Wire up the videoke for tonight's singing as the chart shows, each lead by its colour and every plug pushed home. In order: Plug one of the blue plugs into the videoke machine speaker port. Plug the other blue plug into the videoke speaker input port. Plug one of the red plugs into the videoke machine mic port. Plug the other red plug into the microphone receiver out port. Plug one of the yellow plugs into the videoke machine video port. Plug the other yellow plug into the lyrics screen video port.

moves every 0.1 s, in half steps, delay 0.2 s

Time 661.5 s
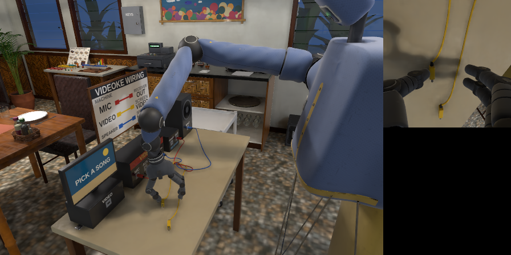C525 R469678467520598501598480508070t500453675i515545676m485546676e497541551

R517504498
R520504498
R526502499
R530500501
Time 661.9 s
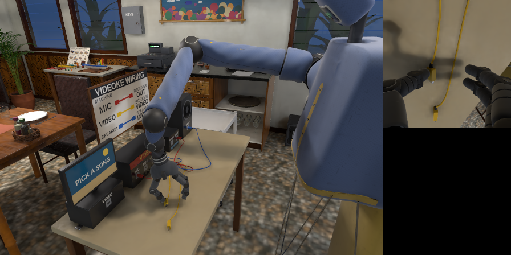C525 R473680467520598501598480508070t500453675i515546676m485546676e498542552

R528498500
R522494499
R514490499
R513490501
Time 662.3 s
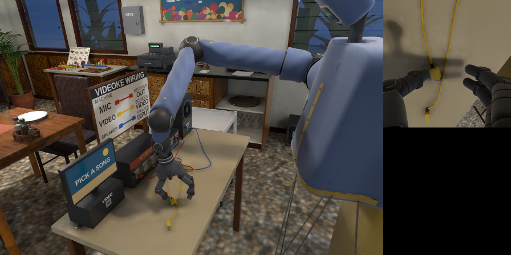C525 R478680468520598501598480508070t500453675i515546676m485546676e498542555

R516494500
R516496500
R514498499
R508496498e500494496
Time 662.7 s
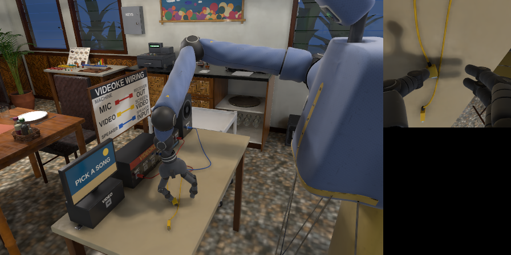C525 R481678468520598501598480508070t500453675i515546676m485546676e499542556

R504492498e500492496
R500486496
R497482498
R484490500498494508500
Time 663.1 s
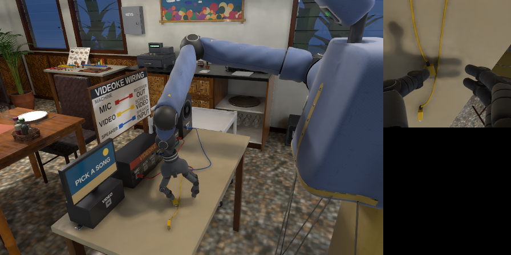C525 R482677468521598501598479508070t500453675i515546676m485546676e499540556

R470500499495488516500
R466504499494486518500
R465504500494484518500
R465506500494484518500
